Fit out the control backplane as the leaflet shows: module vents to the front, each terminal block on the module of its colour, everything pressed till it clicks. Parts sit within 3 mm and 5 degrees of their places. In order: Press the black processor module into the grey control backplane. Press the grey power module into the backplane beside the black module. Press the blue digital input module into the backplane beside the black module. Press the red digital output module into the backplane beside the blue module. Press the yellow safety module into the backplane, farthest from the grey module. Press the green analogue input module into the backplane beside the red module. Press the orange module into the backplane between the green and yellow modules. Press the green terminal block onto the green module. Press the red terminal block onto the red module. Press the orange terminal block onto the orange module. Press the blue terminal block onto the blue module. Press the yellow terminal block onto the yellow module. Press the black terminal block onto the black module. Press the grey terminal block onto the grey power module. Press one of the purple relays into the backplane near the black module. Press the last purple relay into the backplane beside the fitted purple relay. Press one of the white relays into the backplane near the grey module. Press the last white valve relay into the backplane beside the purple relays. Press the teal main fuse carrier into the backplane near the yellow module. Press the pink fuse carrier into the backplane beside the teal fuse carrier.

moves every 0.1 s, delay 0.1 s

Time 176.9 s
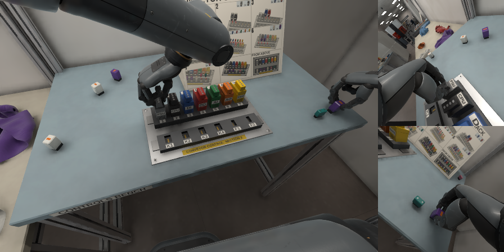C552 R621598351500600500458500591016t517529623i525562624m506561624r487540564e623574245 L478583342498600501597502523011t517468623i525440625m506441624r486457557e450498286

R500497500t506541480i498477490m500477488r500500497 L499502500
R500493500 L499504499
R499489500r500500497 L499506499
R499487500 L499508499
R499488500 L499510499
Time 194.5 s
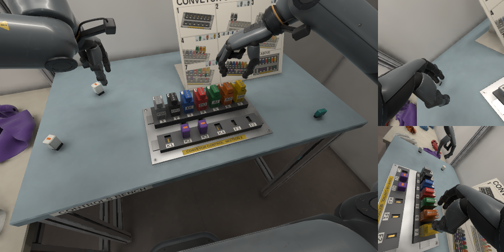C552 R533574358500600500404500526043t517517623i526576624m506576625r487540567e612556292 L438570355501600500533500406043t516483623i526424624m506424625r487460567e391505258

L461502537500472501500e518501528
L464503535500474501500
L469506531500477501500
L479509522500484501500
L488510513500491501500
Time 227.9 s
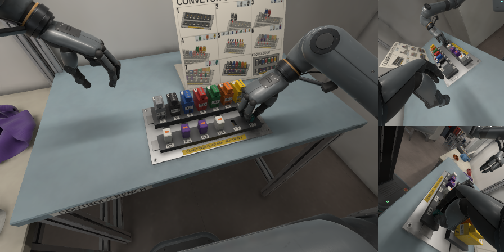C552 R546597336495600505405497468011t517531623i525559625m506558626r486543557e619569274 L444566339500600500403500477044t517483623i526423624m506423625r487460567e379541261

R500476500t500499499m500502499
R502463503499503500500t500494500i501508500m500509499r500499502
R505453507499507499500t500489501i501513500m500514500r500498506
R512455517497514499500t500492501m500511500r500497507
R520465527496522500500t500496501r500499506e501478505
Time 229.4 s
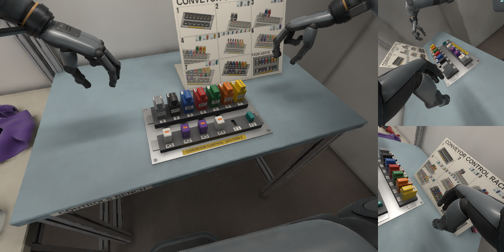C552 R575571376487599490432499573035t517521623i526572624m506572624r487541567e618552282 L444566339500600500403500477044t517483623i526423624m506423625r487460567e379541261

R527501535498530504500
R527501535498530505500
R527501534499529505500
R527502534500529505500
R527502534500529505500
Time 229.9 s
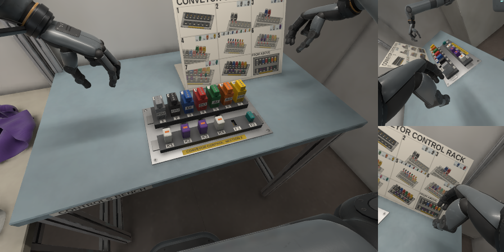C552 R590571395474597495481500598035t517521623i526572624m506572624r487541567e615552288 L444566339500600500403500477044t517483623i526423624m506423625r487460567e379541261

R526502534500529505500
R526504534501529505500
R525510532502529505500
R521523527502524503500e490508512
R515535521502518502500e493511507
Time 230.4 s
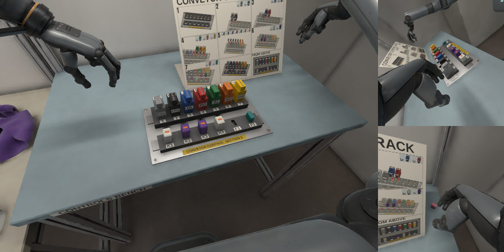C552 R604574414466593512534501594035t517521623i526572624m506572624r487541567e608554297 L444566339500600500403500477044t517483623i526423624m506423625r487460567e379541261

R508533513501510501500
R502526505501504500500
R499514501
R499505499
hold
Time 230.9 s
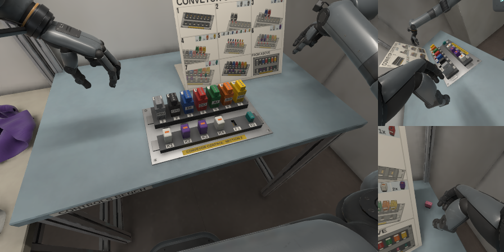C552 R607587419467593517546500589035t517521623i526572624m506572624r487541567e606559299 L444566339500600500403500477044t517483623i526423624m506423625r487460567e379541261

hold
R500499500
R500495500e500494501 L500495500e500495500
R500487500e500486501 L500486500e500487500
R500479499e500480501 L500479499e500480500
R500476499e500478500 L500477499e500478500
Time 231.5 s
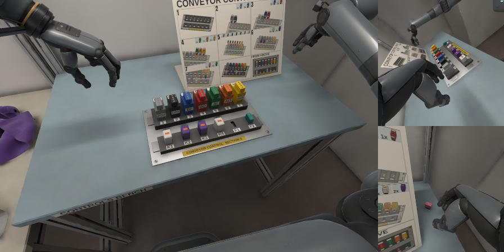C552 R607587419467593517546500589035t517521623i526572624m506572624r487541567e606558299 L444566339500600500403500477044t517483623i526423624m506423625r487460567e379540261

R499479500e500478500 L500479499e500478500
R500486500e500484500 L500485500e500483500
R500493500
hold
hold
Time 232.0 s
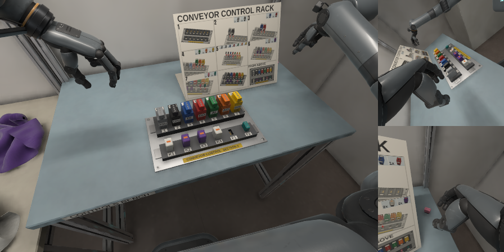C552 R607587419467593517546500589035t517521623i526572624m506572624r487541567e606559299 L444567339500600500403500477044t517483623i526423624m506423625r487460567e379541261

hold
hold
B501500500
R500500500 B509500500
B523500500
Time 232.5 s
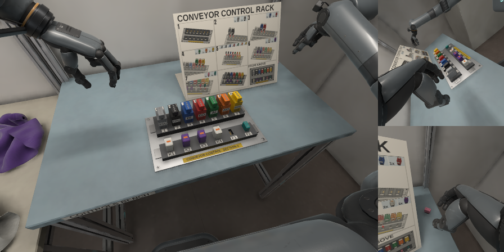C552 R607587419467593517546500589035t517521623i526572624m506572624r487541567e606559299 L444566339500600500403500477044t517483623i526423624m506423625r487460567e379541261

B535500501
B538500502
B532500502
B518500502
hold
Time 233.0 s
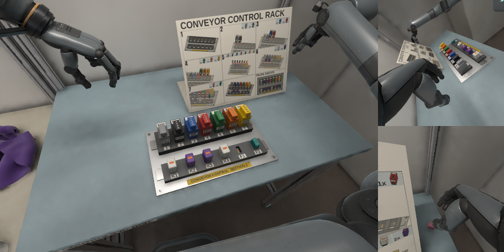C552 R607588418467593516546501589035t517521623i526572624m506572624r487541567e607559295 L444567339500600499403500477044t517483623i526423624m506423625r487460567e380541257

hold
hold
hold
hold
hold
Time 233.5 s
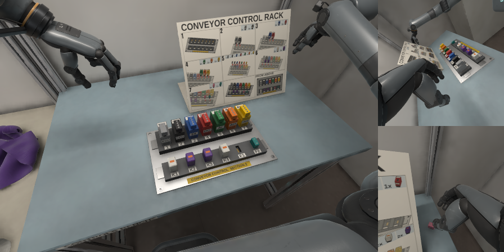C552 R607587419467593517546500589035t517521623i526572624m506572624r487541567e606559300 L444566339500600500403500477044t517483623i526423624m506423625r487460567e379541261

hold
hold
hold
R500509501
R500520502
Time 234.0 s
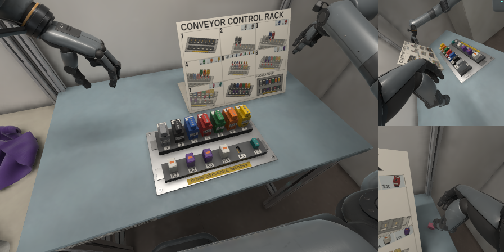C552 R607588419467593517546500589035t517521623i526572624m506572624r487541567e606560299 L444566339500600500403500477044t517483623i526423624m506423625r487460567e379541261

R500528501
R501530499
R500526499
R500519500
R500510500
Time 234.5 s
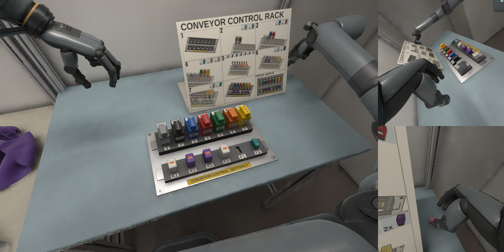C552 R607602419467593517546500589035t517521623i526572624m506572624r487541567e606565298 L444566339500600500403500477044t517483623i526423624m506423625r487460567e379541261

hold
hold
hold
hold
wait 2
R499499501
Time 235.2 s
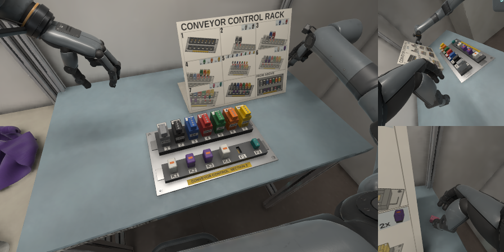C552 R607603419467593517546500589035t517521623i526572624m506572624r487541567e606565298 L444566339500600500403500477044t517483623i526423624m506423625r487460567e379541261

hold
R500500500
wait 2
R498506500t500505500i500496500m500495500
R495512500500501500500
R494518500m500495500
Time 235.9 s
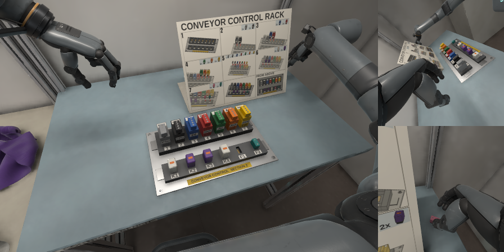C552 R606603419467593517546500589033t517522623i526572624m506571624r487541567e605566298 L444566339500600500403500477044t517483623i526423624m506423625r487460567e379541261

R496520499t500504500i500496500m500495500
R498517499t500504500m500495500
R499511500i500496500m500495500
R500505500t500504500i500496500m500495500
Rt500504500i500496500m500495500
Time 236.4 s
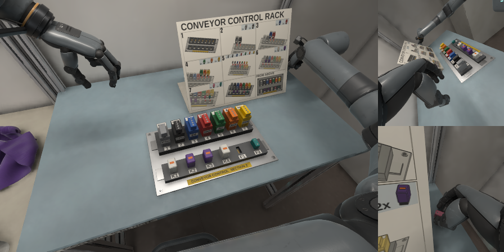C552 R604612419467593518547500589019t517529624i525566624m506563625r487541567e604570297 L444566339500600500403500477044t517483623i526423624m506423625r487460567e379541261

Rt500504500i500496500m500495500
Rt500504500i500496500m500495500
Rt500499500i500496500m500500499
Rt500509498i500497499m500496498r500500499
Rt503526490i499490496m500488494r500500497
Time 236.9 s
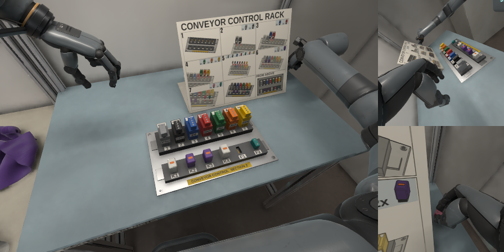C552 R604612419467593518547500588012t517531624i525560625m506558625r487541567e604570297 L444566339500600500403500477044t517483623i526423624m506423625r487460567e379541261

Rt506540479i499483492m500481489
Rt506542477i498480491m500479488r500500497
Ri498479490m500478487r500500497
Ri498478490r500500497
R500497500r500500497 L500497500
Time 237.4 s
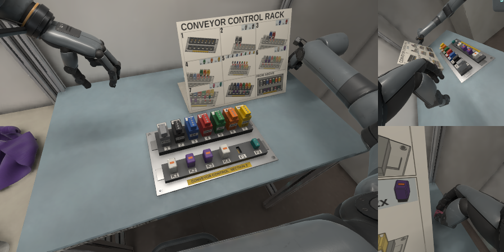C552 R604613419467593518547500588007t517535623i525560624m506558624r487541563e604570297 L444566339500600500403500477044t517483623i526423624m506423625r487460567e379541261

R500493500r500500497e501491500 L500493500e500493500
R500488500e501485500 L500488500e500487500
R500483499r500501498e500482500 L500483499e500483500
R500479499e500480500 L500479499e500480500
R499475500e500478500 L500476499e500478500
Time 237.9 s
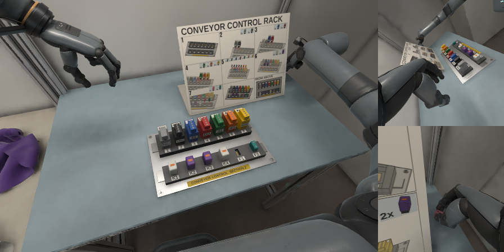C552 R605612419467593518547500588007t517535623i525560624m506558624r487541559e605569297 L444566339500600500403500477044t517483623i526423624m506423625r487460567e379541261

R500475500r500501498e500477500 L500475500e500478501
R500476500e500477500 L500476500e500478501
R500477500e500477500 L500477500e500477500
R499478500e500478500 L500479500e500478500
R500478500e500479500 L499479500e500478500
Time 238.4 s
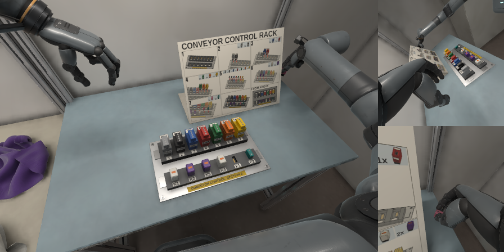C552 R604611419467593518547500588007t517535623i525560624m506558624r486542556e605569297 L444565339500600500403500477044t517483623i526423624m506423625r487460567e379541261

R500478500e500479500 L500479500e500479500
R500480500e500480500 L500480500e500480500
R500481499e500481500 L500481499e500481500
R500480499e500480500 L500480499e500480500
R500478500e500478500 L500478500e500478500
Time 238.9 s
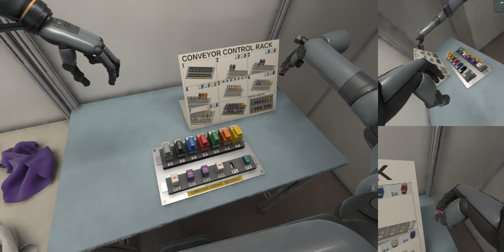C552 R605611419467593518547500588007t517535623i525560624m506558624r486542556e605568297 L444565339500600500403500477044t517483623i526423624m506423625r487460567e379540261

R500478500e500478501 L500478500e500478500
R500478500e500479500 L500478500e500479500
R500479500e500479500 L500479500e500480500
R500480500e500480500 L500480500e500480500
R500480500e500481500 L500481499e500481500
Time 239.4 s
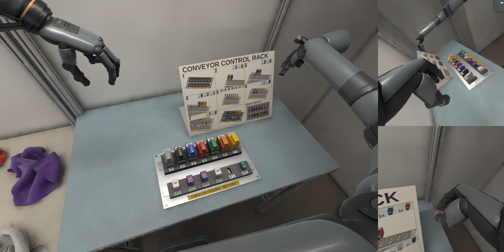C552 R604611419467593518547500589007t517535623i525560624m506558624r486542556e605569297 L444564339500600500403500477044t517483623i526423624m506423625r487460567e379541261

R500482499e500482500 L500482499e500481500
R500480499e500480500 L499481500e500480500
R499479500e500478500 L499479500e500478500
R499479500e500479501 L500479500e500479500
R500482500e499481500 L500482500e500480500
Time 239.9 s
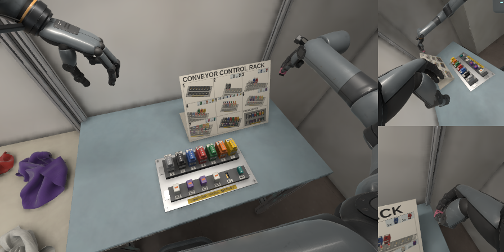C552 R604611419467593518547500588007t517535623i525560624m506558624r486542556e605569297 L444565339500600500403500477044t517483623i526423624m506423625r487460567e379541261

R500486500e499482500 L500486500e499482499
R500491500e500488500 L500491499e498488500
Rt508540477m500477487 L500496500e500495500
hold
hold
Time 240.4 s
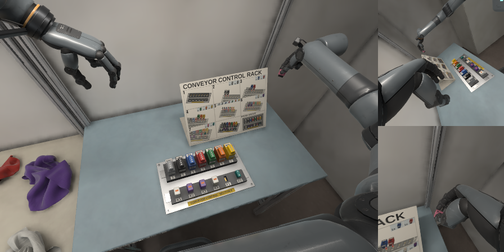C552 R604613419467593518547500589007t517535623i525560624m506558625r486542556e605569298 L444567339500600500403500477044t517483623i526423624m506423625r487460567e379541261

hold
hold
R502500489500502500500 L500499499
R503504477500505500500 L500499499
R501509464500506500500
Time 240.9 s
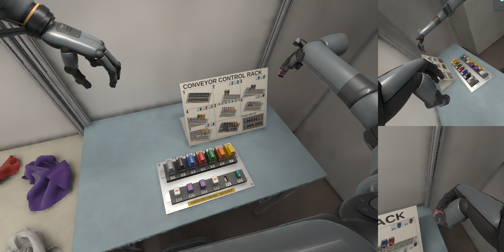C552 R605613416467593518549500587007t517535623i525560624m506558625r486542556e609569292 L444567339500600500403500477044t517483623i526423624m506423625r487460567e379541260

R497512453500507500500
R489515446500506500500
R481518444500506500500t506539478
R476519446499505500500
R472520447499505501500
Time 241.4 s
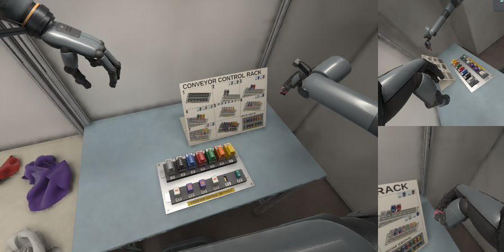C552 R601620392470593523559499581007t517535623i525560624m506558625r486542556e620567272 L444566339500600500403500477044t517483623i526423624m506423625r487460567e379541261

R469520449499505501500
R467520450500506500500e504506471
R465519451500506500500e501512474
R464519452499506501500e498517477
R462518454499507501500e495522480
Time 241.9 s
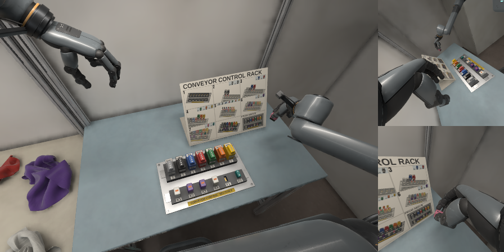C552 R585630364473593526567499574007t517535623i525560624m506558625r486542556e624569254 L444566339500600500403500477044t517483623i526423624m506423625r487460567e379541261

R460518455500508500500e492526484
R459518456500509500500e489529489
R458518456499511500500e485534493
R457517457499512500500e479540496
R456518458500514500500e472545497
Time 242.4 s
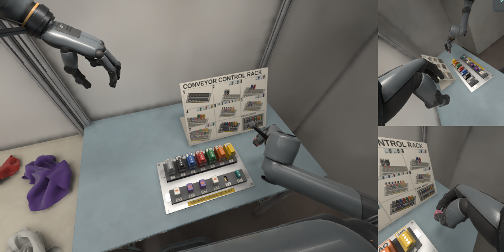C552 R564639339477593530579500562007t517535623i525560624m506558625r486542556e619584246 L444566339500600500403500477044t517483623i526423624m506423625r487460567e379541261

R456521460500516500500e463549498
R456524462500518500500e456549497
R462530469499517500500e455542494
R471535477499515500500e454535483
R484532487499509500500e464523478
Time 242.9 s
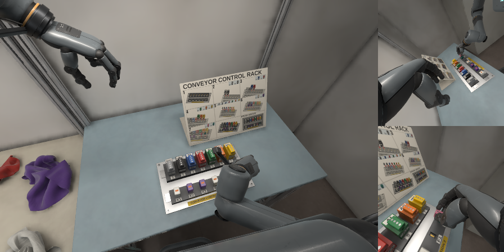C552 R542651319487593535594499535007t517535623i525560624m506558625r486542556e599608244 L444567339500600500403500477044t517483623i526423624m506423625r487460567e379541261

R494523494500504501500e478511481
R499512498500501501500e490504490
hold
hold
hold
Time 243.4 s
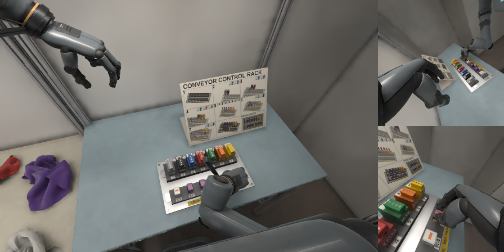C552 R538661315490593536596500527007t517535623i525560624m506558625r486542556e588614236 L444566339500600500403500477044t517483623i526423624m506423625r487460567e379541261

R499501501499497499500
R498501502498495498500
R498501503498494498500
R499502503499495499500
R499503502499497499500
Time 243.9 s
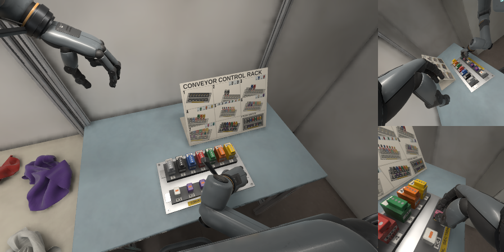C552 R537662316490594533595499532007t517535623i525560624m506558625r486542556e589614238 L444566339500600500403500477044t517483623i526423624m506423625r487460567e379541261

R500503500
R500504500
R500505500
R500505500
R500505499
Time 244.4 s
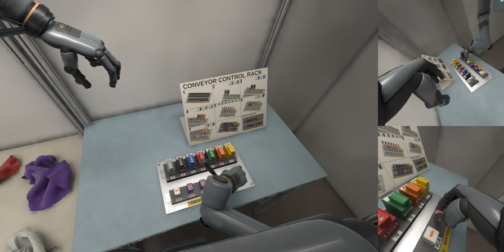C552 R537664317490594532594498535007t517535623i525560624m506558625r486542556e589614238 L444566339500600500403500477044t517483623i526423624m506423625r487460567e379541261

hold
hold
hold
R500499500
R499495500
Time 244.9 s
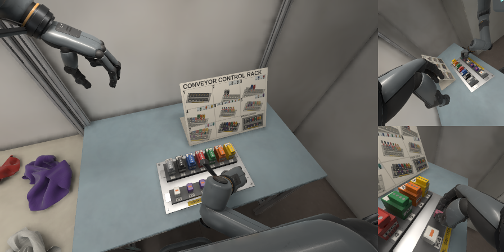C552 R537664317490594533594498535007t517536623i525560624m506558625r486542556e589614238 L444566339500600500403500477044t517483623i526423624m506423625r487460567e379541261

R500495500499499499500
R501498501499499498500
R501502500t506538479m500477486
R500504500
R500504500
